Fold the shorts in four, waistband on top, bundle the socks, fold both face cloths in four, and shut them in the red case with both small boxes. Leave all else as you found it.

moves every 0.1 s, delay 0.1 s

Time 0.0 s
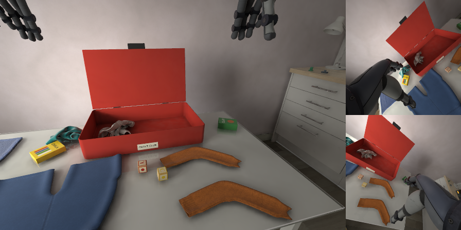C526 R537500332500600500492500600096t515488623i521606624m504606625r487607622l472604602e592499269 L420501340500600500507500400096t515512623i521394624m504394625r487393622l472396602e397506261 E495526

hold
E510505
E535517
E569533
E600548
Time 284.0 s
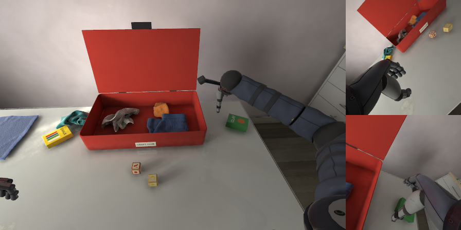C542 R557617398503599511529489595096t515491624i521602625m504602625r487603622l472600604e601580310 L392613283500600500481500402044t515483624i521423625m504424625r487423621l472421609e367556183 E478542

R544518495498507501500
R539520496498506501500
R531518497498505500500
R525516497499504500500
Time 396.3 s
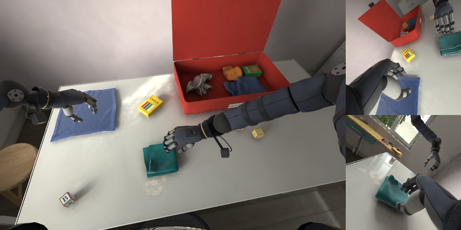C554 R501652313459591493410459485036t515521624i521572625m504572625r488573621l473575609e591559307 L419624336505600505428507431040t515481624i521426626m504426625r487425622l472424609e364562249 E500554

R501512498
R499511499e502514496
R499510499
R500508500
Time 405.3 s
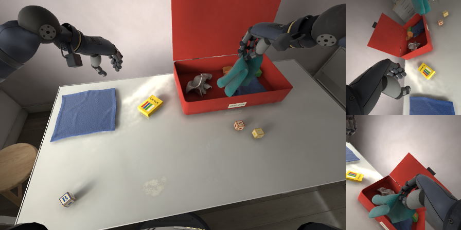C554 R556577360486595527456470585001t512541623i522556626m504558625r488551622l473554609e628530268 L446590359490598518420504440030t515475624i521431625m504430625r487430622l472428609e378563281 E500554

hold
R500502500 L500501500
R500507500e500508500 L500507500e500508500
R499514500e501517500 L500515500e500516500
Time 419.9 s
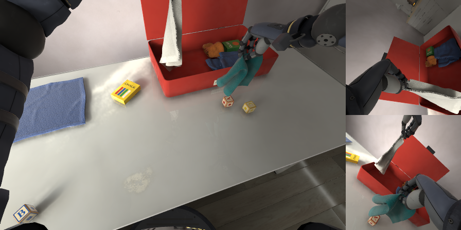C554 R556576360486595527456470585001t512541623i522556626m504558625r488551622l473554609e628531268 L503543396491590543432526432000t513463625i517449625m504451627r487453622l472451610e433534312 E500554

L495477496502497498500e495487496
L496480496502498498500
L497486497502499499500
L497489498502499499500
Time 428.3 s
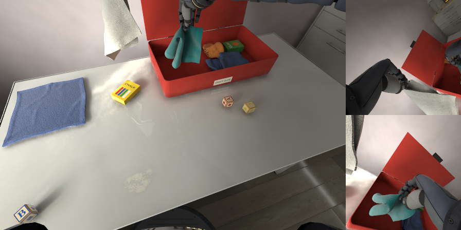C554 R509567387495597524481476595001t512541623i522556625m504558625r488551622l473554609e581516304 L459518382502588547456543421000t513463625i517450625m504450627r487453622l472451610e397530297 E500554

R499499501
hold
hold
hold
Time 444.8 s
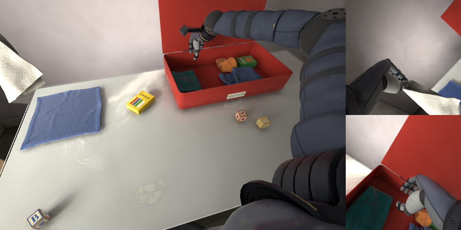C550 R525601423497599511477488597033t515523624i521571625m504571625r487572622l473573610e580539332 L391520344480588543499543410000t513463625i517450625m504451627r487453622l472451610e375532240 E472550

R505496497
hold
R501500499
hold
hold
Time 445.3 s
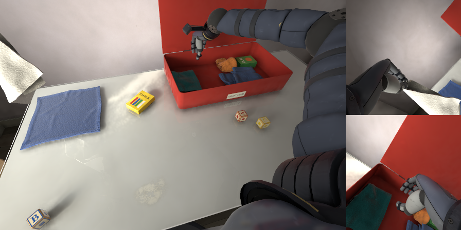C550 R527600421498599511477489597033t515523624i521571625m504571625r487572622l473573610e582538331 L391520344480588543499543410000t513463625i517450625m504451627r487453622l472451610e376532240 E472550

R501500500500499501500
R502500500501498501500
R504500499502496502500
R505501499503494502500
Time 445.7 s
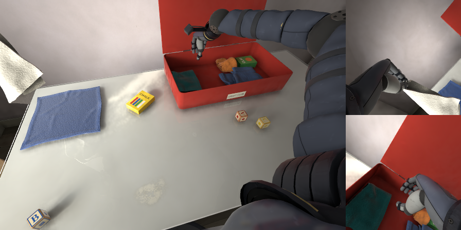C550 R527600421497599511475489596033t515523624i521571625m504571625r487572622l473573610e583539330 L391520344480588543499543410000t513463625i517450625m504451627r487453622l472451610e376532240 E472550

R507501499504493503500
R507501499504492504500
R509502499504490504500
R510503498505489504500
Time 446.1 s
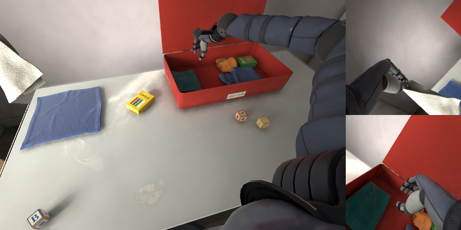C550 R530600421490598516465482592033t515523624i521571625m504571625r487572622l473573610e588541328 L391520344480588543499543410000t513463625i517450625m504451627r487453622l472451610e375532240 E472550

R510503498506489505500
R510503498506489505500
R511503499506488505500
R511503499505488505500
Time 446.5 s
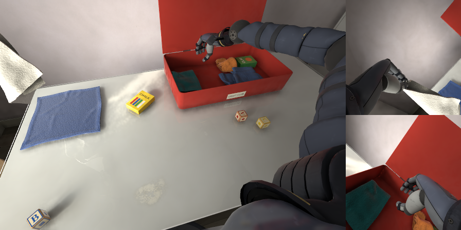C550 R533602421481596522452472583033t515523624i521571625m504571625r487572622l473573610e595546324 L391520344480588543499543410000t513463625i517450625m504451627r487453622l472451610e375532240 E472550

R511503499506488504500
R510502499506488504500
R511502499506489505500
R510503499506489505500
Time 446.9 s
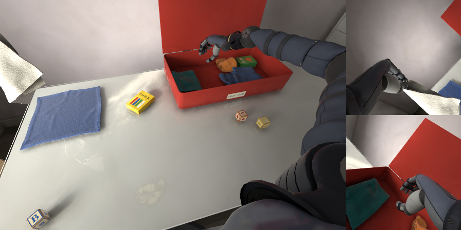C550 R538602421471592525441462571033t515523624i521571625m504571625r487572622l473573610e598554322 L391520344480588543499543410000t513463625i517450625m504451627r487453622l472451610e375532240 E472550

R510503499506488504500
R510503499506488504500
R510503499506488505500
R509503499506488505500e492519503
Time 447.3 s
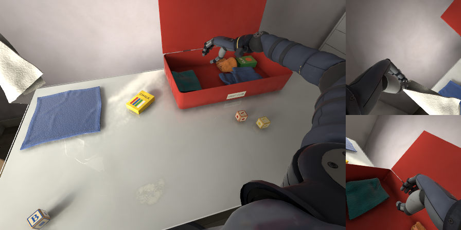C550 R541603420462588527434453558033t515523624i521571625m504571625r487572622l473573610e599560321 L391520344480588543499543410000t513463625i517450625m504451627r487453622l472451610e375532240 E472550

R509502500505489504500e489519504
R508503499504491503500e489516505
R507502500504493503500
R505502500503494502500
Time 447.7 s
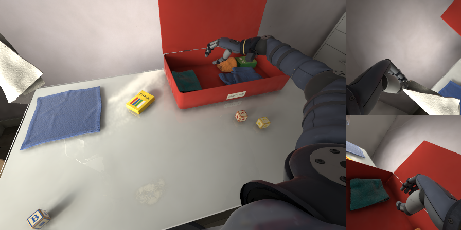C550 R545605420451583527429444542033t515523624i521571625m504571625r487572622l473573610e595568322 L391520344480588543499543410000t513463625i517450625m504451627r487453622l472451610e375532240 E472550

R503501500502495502500
R503500499501497502500
R502500499501498501500
hold
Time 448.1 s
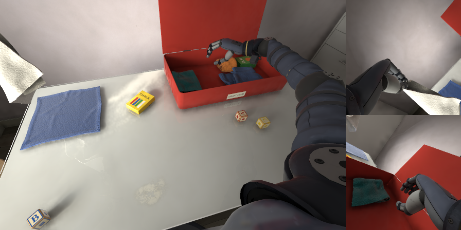C550 R546605420447581526428441536033t515523624i521571625m504571625r487572622l473573610e591570324 L391520344480588543499543410000t513463625i517450625m504451627r487453622l472451610e376532239 E472550

hold
hold
R499500500i500499500r500498500
R498500500499501499500t500508500i500491500m500491500r500490500l499492500e501504498
R497500500499502499500t500511500i500488500m500489500r500487500l499489500
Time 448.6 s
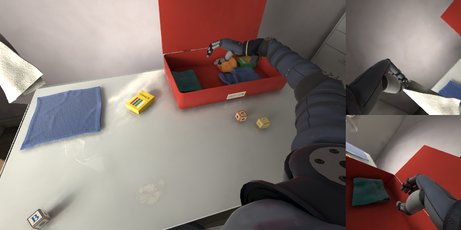C550 R546605420447581526428441536033t515523624i521571625m504571625r487571622l473573610e591570324 L391520344480588543499543410000t513463625i517450625m504451627r487453622l472451610e375532240 E472550

R497500499498504498500t500510500i500488500m500488500r500489500l500488500
R496499499498505498500t500508500i500494500m500495500l500494500
R494499499498506497500t500502501i500497500m500496500l500496500e510500493
R492500499497507497500t500502500e509501493
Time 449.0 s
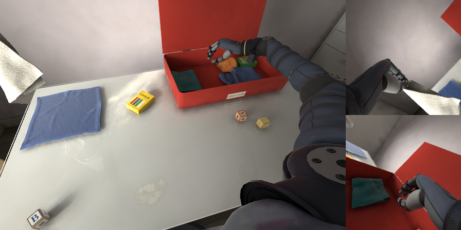C550 R545605420451583527428444542008t515535624i521558626m504559625r487558622l472561610e594570323 L391520344480588543499543410000t513463625i517450625m504451627r487453622l472451610e375532240 E472550

R491500499497508497500i500497499e510499492
R489500499496509496500t501507497i500495498m500497499
R489501499496510495500t500501500i501500500m499500500
R488501499496510496500i500502501m500501500
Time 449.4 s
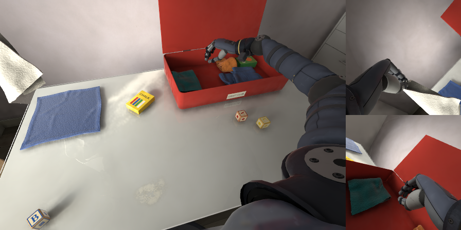C550 R541605419459587528431451553001t516539623i521554624m504556625r487558622l472559610e597569320 L391520344480588543499543410000t513463625i517450625m504451627r487453622l472451610e375532240 E472550

R488501499496510496500
R488502499496510496500
R489502499496510496500
R489503499496510496500
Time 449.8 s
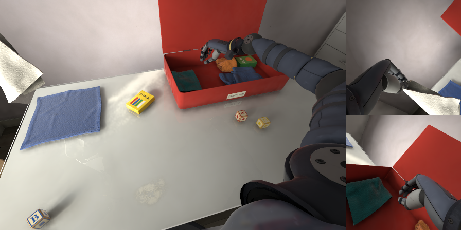C550 R536606419469591528437458566005t515537624i521557626m504557625r487558622l472559610e599565319 L391520344480588543499543410000t513463625i517450625m504451627r487453622l472451610e375532240 E472550

R488503499496510496500
R488503499496509496500
R488503499496509495500
R488503500496510495500
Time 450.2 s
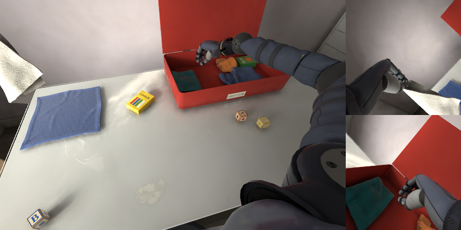C550 R532608419478594526445466576005t515537624i521557626m504557625r487558622l472559610e598561321 L391520344480588543499543410000t513463625i517450625m504451627r487453622l472451610e376532240 E472550

R488504500496510496500
R488505500496510496500
R488506500495510496500
R488506501495510497500
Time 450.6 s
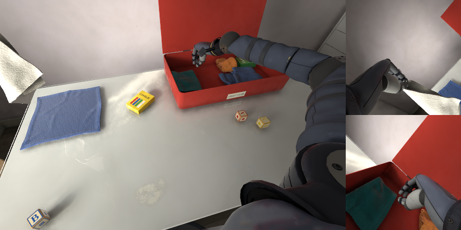C550 R527610419488597523454474585005t515537624i521557626m504557625r487558622l472559610e594560324 L391520344480588543499543410000t513463625i517450625m504451627r487453622l472451610e376532240 E472550

R488509501494510498500
R487513501494510498500
R487516502494510498500
R488518502495510497500
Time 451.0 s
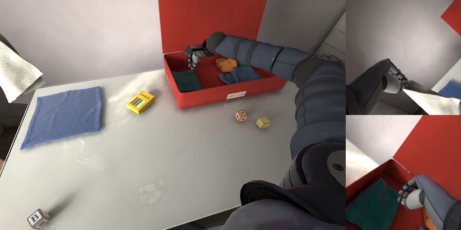C550 R522615419494599516467483593005t515537624i521557626m504557625r487558622l472559610e587561328 L391520344480588543499543410000t513463625i517450625m504451627r487453622l472451610e376532240 E472550

R491517501496508498500
R494516501497505499500e487502506
R497516501498503499500
R499515501
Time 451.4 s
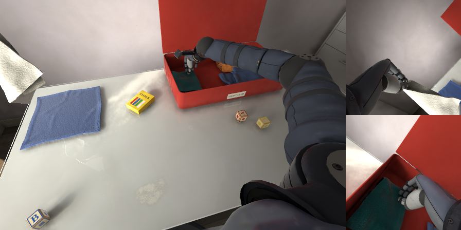C550 R519622419498599510476490597005t515537624i521557626m504557625r487558622l472559610e580563332 L391520344480588543499543410000t513463625i517450625m504451627r487453622l472451610e376532240 E472550

R499513500
R500509500
R500505500
hold
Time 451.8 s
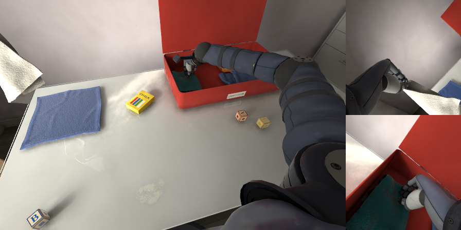C550 R518627419498600510477490597005t515537624i521557626m504557625r487558622l472559610e578564332 L391519344480588543499543410000t513463625i517450625m504451627r487453622l472451610e376532240 E472550

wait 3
R500501501
R500502501500499501500
R499502502
R499501504
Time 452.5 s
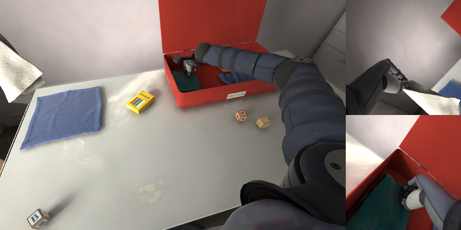C550 R518627420498599510476490597005t515537624i521557626m504557625r487558622l472559610e578565333 L391519344480588543499543410000t513463625i517450625m504451627r487453622l472451610e376532240 E472550

R498501505
R498501506t500500501
R498500508
R498500508
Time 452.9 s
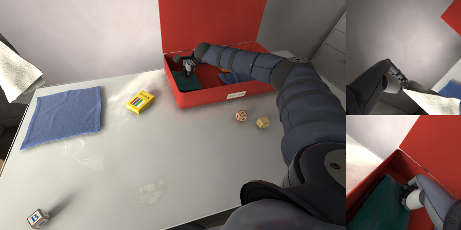C550 R518628422497599510476490597006t515536624i521557626m504557625r487558622l472559610e576565333 L391519344480588543499543410000t513463625i517450625m504451627r487453622l472451610e376532240 E472550

R498501508
R498501507
R499500505t500501499
R500500504
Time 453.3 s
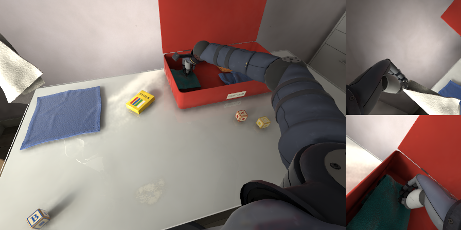C550 R517628425497599510476490597005t515536625i521557626m504557625r487558622l472559610e572566334 L391519344480588543499543410000t513463625i517450625m504451627r487453622l472451610e376532240 E472550

R500501502
R500501501
hold
hold
hold
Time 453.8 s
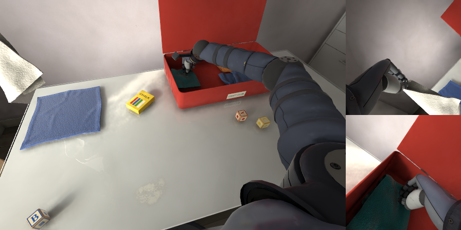C550 R517628426497599510476490597005t515537624i521557626m504557625r487558622l472559610e571566335 L391519344480588543499543410000t513463625i517450625m504451627r487453622l472451610e376532240 E472550

R501501498
R501501496
R502501494
R502500491t500499500
R503500489m500499500
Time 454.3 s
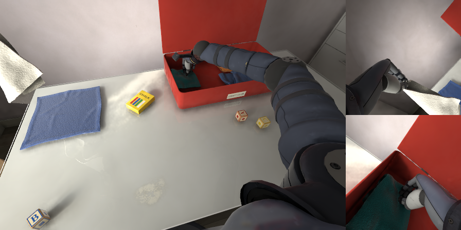C550 R517628425497599510476490597004t515538624i521557626m504557625r487558622l472559610e573566334 L391520344480588543499543410000t513463625i517450625m504451627r487453622l472451610e376532240 E472550

R504500487
R504501485
R505501484
R505501484t500498501
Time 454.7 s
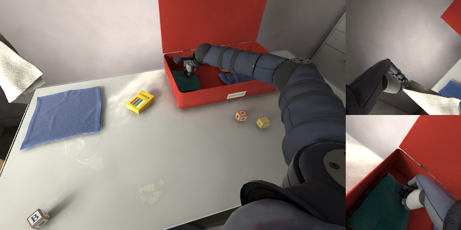C550 R519628419497599510476490597004t515538624i521557626m504557625r487558622l472559610e579565332 L391520344480588543499543410000t513463625i517450625m504451627r487453622l472451610e376532240 E472550

R504500486
R503500488
R503501491m500500501
R502501493e505496498
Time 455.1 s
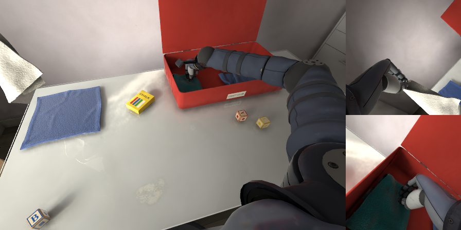C550 R520628413497599510476490597005t515537624i521557626m504557625r487558622l472559610e584565330 L391519344480588543499543410000t513463625i517450625m504451627r487453622l472451610e376532240 E472550

R501501495t499498500
R501500497
R501501499
hold
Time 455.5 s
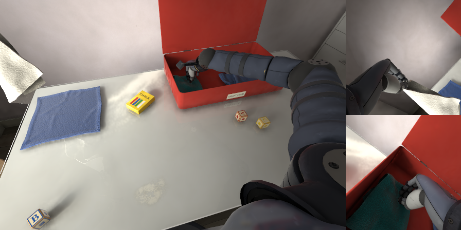C550 R521628411497599510476490596005t515537624i521557626m504557626r487558622l472559610e586564329 L391520344480588543499543410000t513463625i517450625m504451627r487453622l472451610e376532240 E472550

Rm500500499
hold
Rt500494501i500505500m500506500r500505500l500505500
R500499500t500484500i500515499m500516499r500512500l501509500
R500498500499501500500t500477499i500521499m500522499r500511499l500512500
R499496500497501499500t500477499m500520499r500510500l500513500
